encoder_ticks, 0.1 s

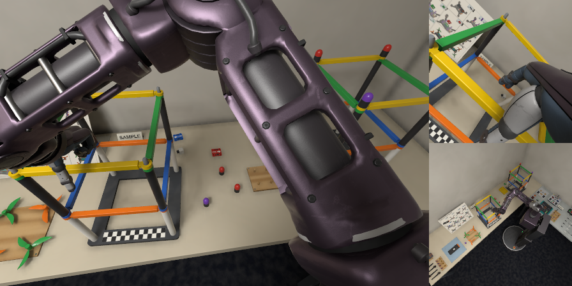R joints 120 -2 -109 101 81 -78 115, 458 118 1150, 1 3 -100, 98 -20 0, 81, tips 13 -9 103, 19 86 105, 6 89 105, -8 34 57, -18 32 51. Torso joints 760. Base. Head -23 47. Camera 125 -32 1481, 63 -26 -73, -39 -92 0
3414,2027,805,3199,2967,1157,3360,81,13,-9,103,19,86,105,6,89,105,-8,34,57,-18,32,51,760,0,0,2048,1788,2583

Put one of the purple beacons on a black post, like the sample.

3469,2049,789,3216,3010,1185,3341,58,13,6,104,20,76,105,6,77,105,-8,34,55,-17,33,50,759,0,0,2048,1788,2585
